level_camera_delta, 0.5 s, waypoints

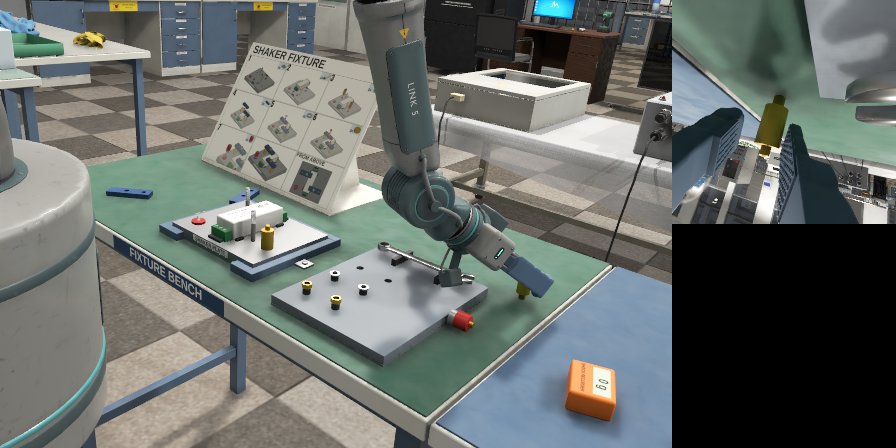R 314 412 835, 76 57 31, -38 0 93, 36. Base. Camera 450, 3 39 92, 100 -7 0

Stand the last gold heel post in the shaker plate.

R502503498500501500475 B500500500
